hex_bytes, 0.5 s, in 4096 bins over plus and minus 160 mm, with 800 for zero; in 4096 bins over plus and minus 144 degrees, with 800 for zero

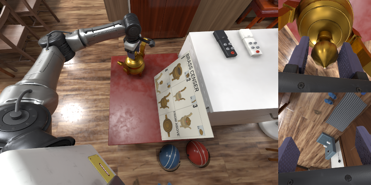R 431 274 -267, 0 100 0, 72 0 -69, 94. L -31 543 470, 0 100 0, -43 0 -90, 49. Base. Head 44 68. Camera 742, 0 93 38, 100 0 0

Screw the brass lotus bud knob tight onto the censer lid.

8008008008008008000008028068017FE80149C7A2800800800800800
